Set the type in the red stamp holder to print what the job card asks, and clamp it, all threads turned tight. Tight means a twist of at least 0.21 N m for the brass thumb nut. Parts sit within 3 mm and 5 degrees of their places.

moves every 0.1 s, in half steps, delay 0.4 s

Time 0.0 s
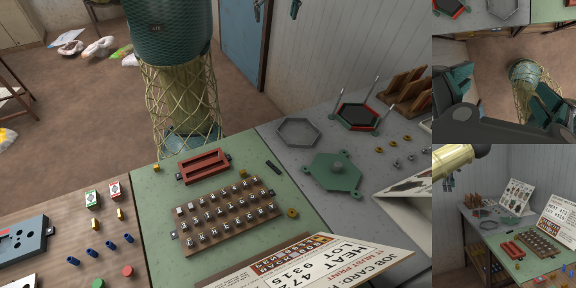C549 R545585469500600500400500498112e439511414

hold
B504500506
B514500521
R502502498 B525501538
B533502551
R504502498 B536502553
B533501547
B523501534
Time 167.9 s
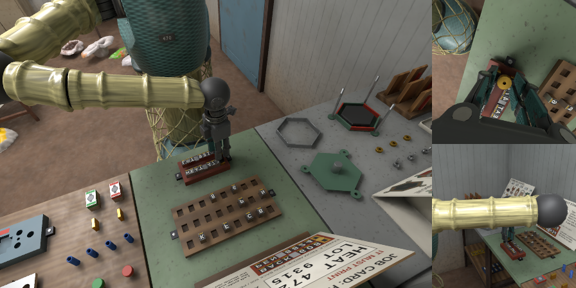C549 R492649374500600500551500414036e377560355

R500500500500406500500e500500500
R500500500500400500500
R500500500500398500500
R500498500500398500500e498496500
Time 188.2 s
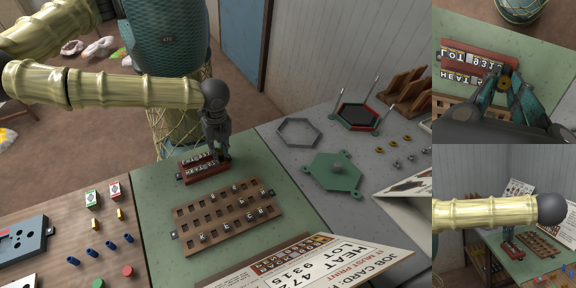C549 R492650373501600500595499533023e377559355

R500500500500546500500e500506500
R500500500500554500500
R500500502500554500500
R500500502500554500500
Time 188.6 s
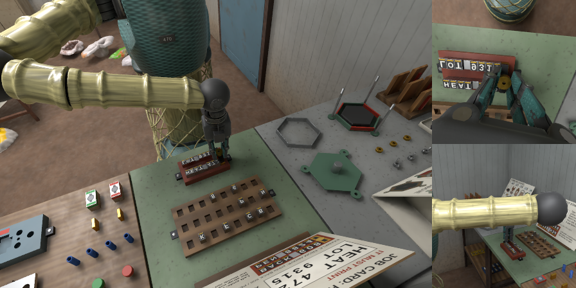C549 R492650373501600500598499520023e377558355

R500500502500552500500
R500500502500534500500e500504500
hold
hold
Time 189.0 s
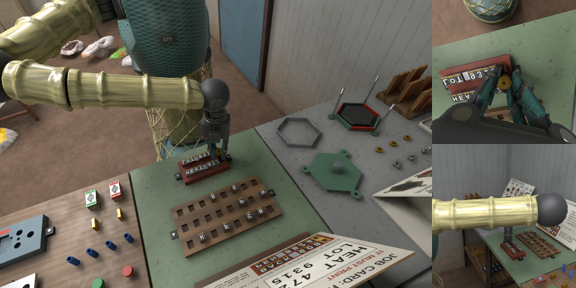C549 R492650373501600500599499483023e377559355

hold
R500500500500524500500
R500500500500548500500
R500500502500556500500
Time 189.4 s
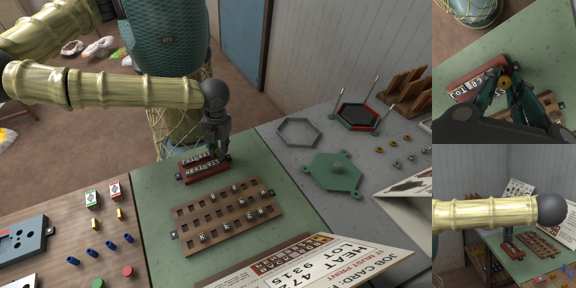C549 R492650373501600499592499460023e377559355

R500500502500556500500e500504500
R500500502500558500500
R500500500500554500500
R500500500500536500500
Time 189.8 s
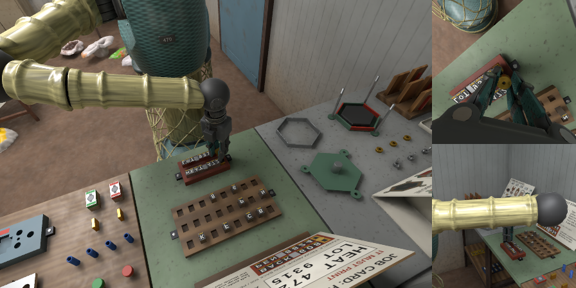C549 R492650373501600499584499446024e377559355

hold
hold
R500498502500506500513
hold
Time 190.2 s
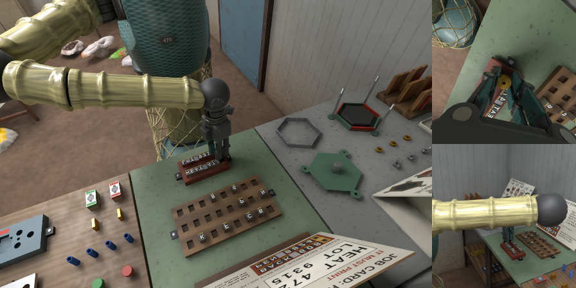C549 R492650373501600499557499418025e377559355

hold
hold
R500498500
R500486498
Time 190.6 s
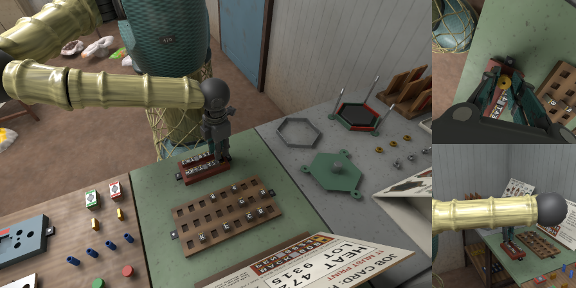C549 R492650373501600499553499415025e377559355

R496466498
R482446498e474474504
R467434495500500500540e454472506
R459430494502500500540
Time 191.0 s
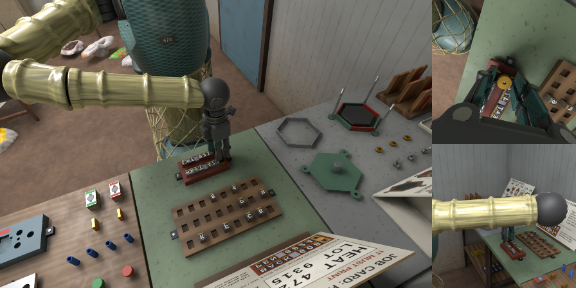C549 R492649374501600499551499414038e377559355

R459434494502500500540
R469452495500500502540
R484474497500500502524
R496490498
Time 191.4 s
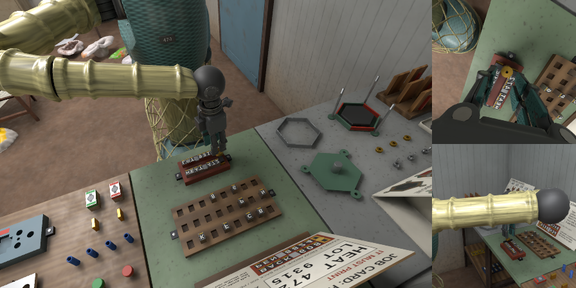C549 R488639373501600499551499414039e371553356

R500498500
hold
hold
hold
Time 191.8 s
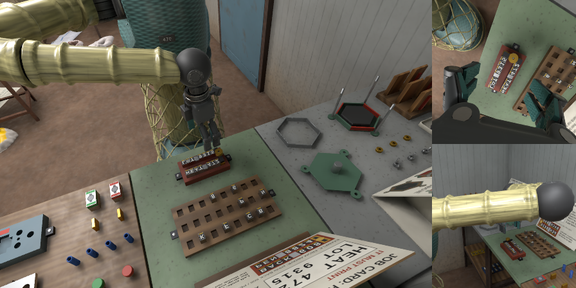C549 R481628372501600499551499414100e363547358

hold
hold
hold
hold
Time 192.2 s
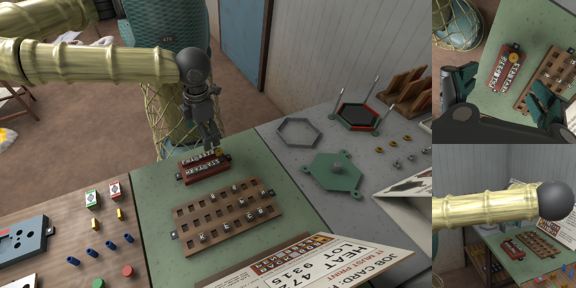C549 R481628372500600499551499414100e363547358

hold
R500500500
hold
hold
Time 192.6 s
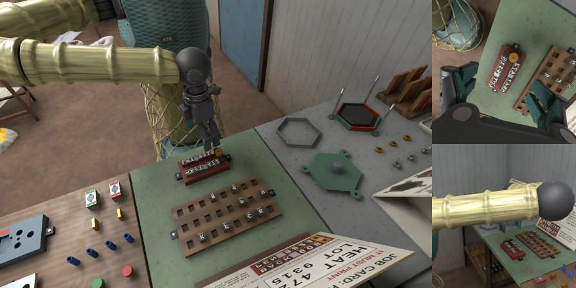C549 R481628372500600499551499414100e363547358

done
